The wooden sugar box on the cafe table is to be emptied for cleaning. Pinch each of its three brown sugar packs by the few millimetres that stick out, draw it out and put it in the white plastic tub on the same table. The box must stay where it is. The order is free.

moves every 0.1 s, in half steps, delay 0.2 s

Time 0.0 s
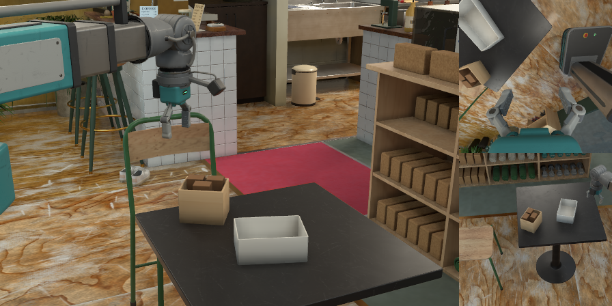C518 R473579527500600500460500408070e458530507

hold
R499500507500496500500
R500500518500488500500
R502500535500480500500
R504500547500472500500
R504500556500466500500
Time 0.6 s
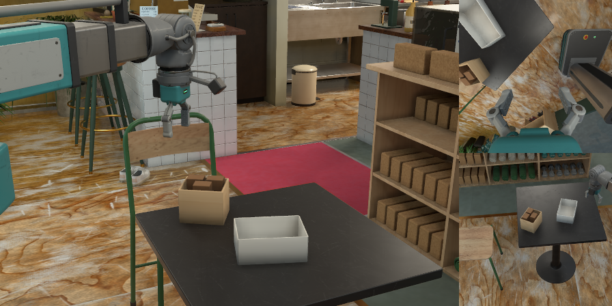C518 R473579531500600500468500405070e458530511

R503500559500462500500
R502500562500462500500
R504500561500462500500
R504500561500462500500
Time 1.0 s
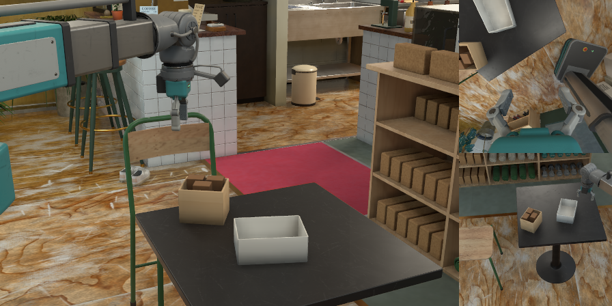C518 R473579543500600499494499400070e460530523

R502500562500462500500
R503500563500462500500
R505500563500462500500
R504500561503462501500
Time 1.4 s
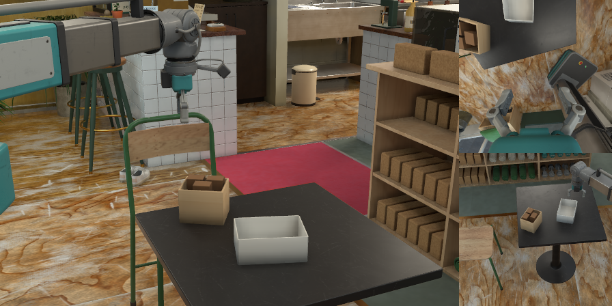C518 R474579557500600499523499403070e461530536

R502500562503462501500
R504500561500462500500
R504500561500462500500
R502500562500462500500
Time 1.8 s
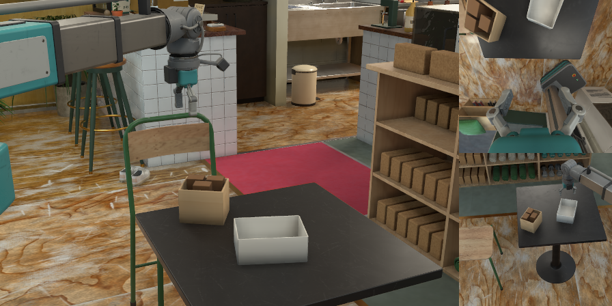C518 R475579570500600500550500413070e462530549

R502500562500462500500
R504500561500462500500
R504500561500462500500
R502500562500462500500
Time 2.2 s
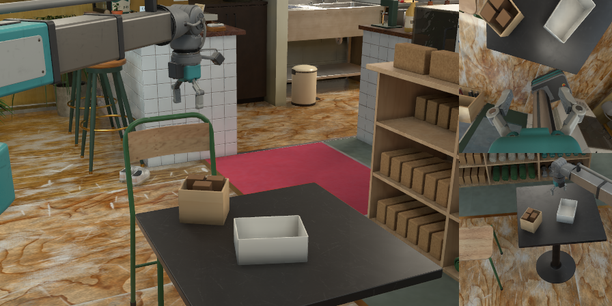C518 R475579583500600500572500431070e464530562

R502500562500462500500
R505500563500462500500
R504500561502462499500
R503500559502464499500
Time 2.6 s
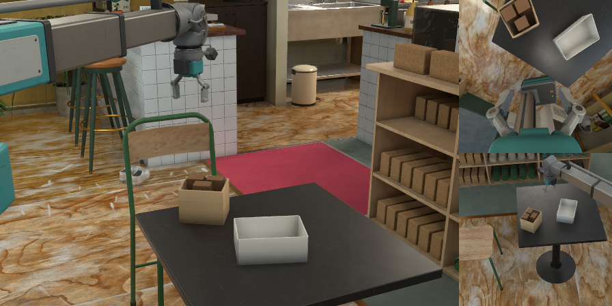C518 R476579597500600499589500454070e465530575

R502500557500466500500
R502500548500470500500
R503500537500478500500
R502500521500486500500
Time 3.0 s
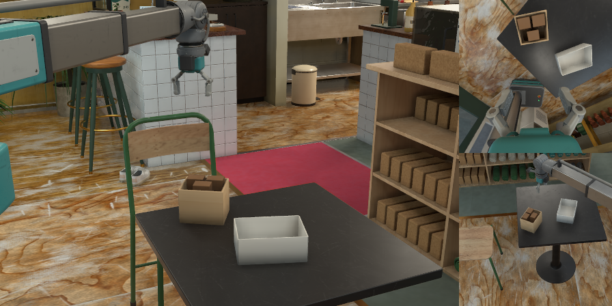C518 R476579609500600500598500478070e466530587

R501500511
R500500504500498500500
hold
hold
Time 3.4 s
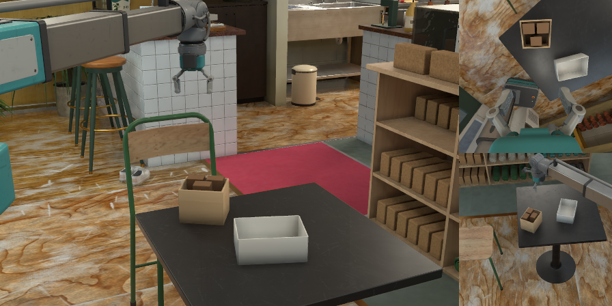C518 R477579612500600500599500485070e466530590

hold
R500502500
R500510500e501510497
R500520500e501520497
R500532500e501532497
R500540500e501540497
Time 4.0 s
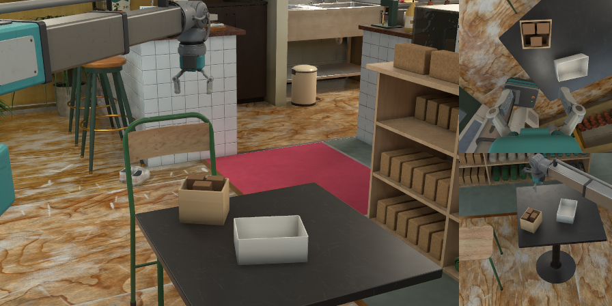C518 R477581612500600500599500485070e466533590

R500550500e501544497
R500556500e501544497
R499556498e501546497
R500558500e501544497
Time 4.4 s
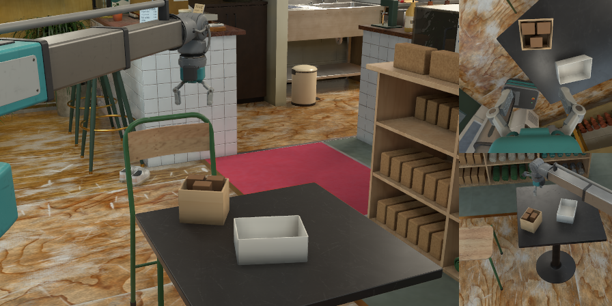C518 R477589612500600500599500485070e466542590

R500560500e502544499
R500558500e502544499
R500556500e501544497
R500556500e502544499
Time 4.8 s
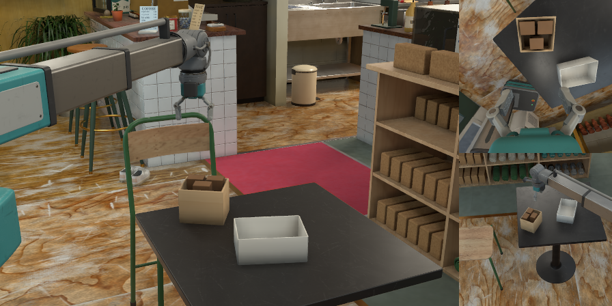C518 R477599612500600500599500485070e466552590

R500556500e502544499
R502558499e501544497
R502558499e501544497
R500560500e501544497
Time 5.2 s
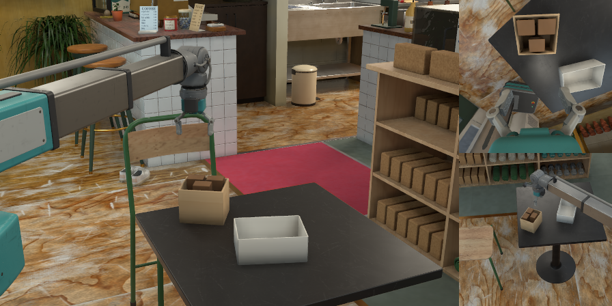C518 R477609612500600500599500485070e466562590

R500556500e499544498
R500556500e499544498
R500558500e501544497
R500556500e499544498
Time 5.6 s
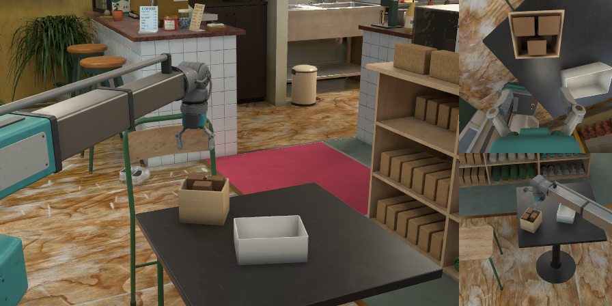C518 R477619612500600500599500485070e466572590

R499556498e499544498
R499554498e501544497
R500546500e502544499
R500536500e502536499
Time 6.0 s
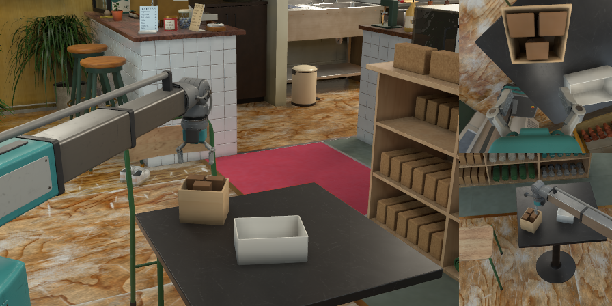C518 R477629612500600500599500485070e466582590

R500518500e502518499
hold
hold
R503500510
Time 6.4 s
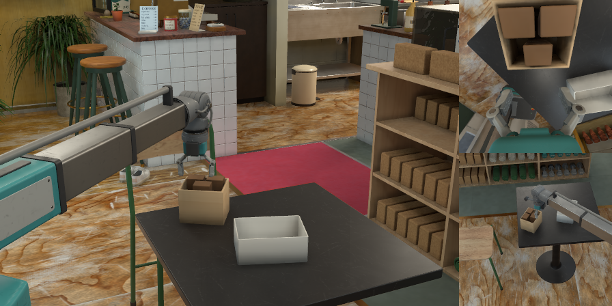C518 R477636612500600500599500485070e466587590

R506500521
R511500530501500502500
R512500532
R511498530
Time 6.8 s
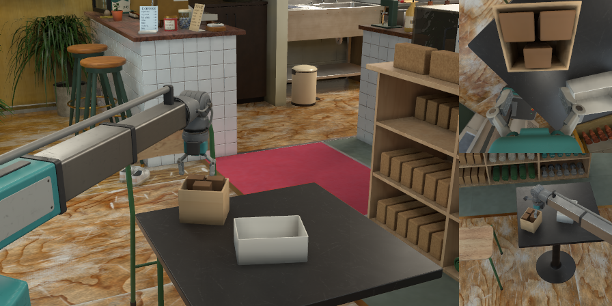C518 R477636615500600500599500485070e467587593

R508500525500502500500
R505500515
R504500507
hold
